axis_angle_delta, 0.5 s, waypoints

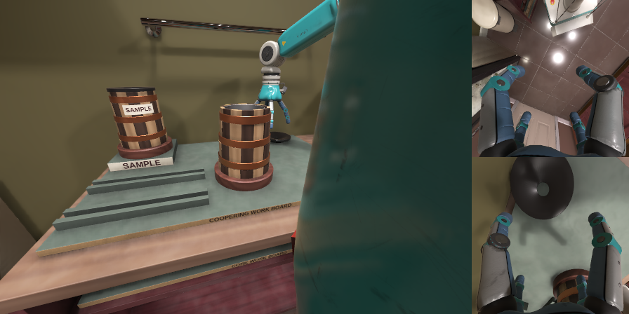R 324 -662 115, 0 1 -100, -47 88 1, 126, tips 0 -76 121, 76 0 121, 0 76 121, -76 0 121. L 312 362 284, 1 -1 -100, -88 -47 0, 101, tips 0 58 123, 57 0 123, 0 -57 124, -58 0 123. Base. Head -60 26. Camera 123 -79 255, 45 -78 -43, -86 -50 0

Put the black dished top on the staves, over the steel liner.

right position: -1.4 -9.4 -4.6; rotation: -0.02 0.00 -1.00 26.3; thumb: 0.0 0.0 0.0; index: -0.1 0.0 0.0; middle: 0.0 0.0 0.0; ring: 0.0 0.0 0.0
left position: 0.0 0.0 0.0; gripper: 10.2; thumb: 0.0 0.0 0.0; index: 0.0 0.0 0.0; middle: 0.0 0.0 0.0; ring: 0.0 0.0 0.1
base: 0.0 0.0 0.0
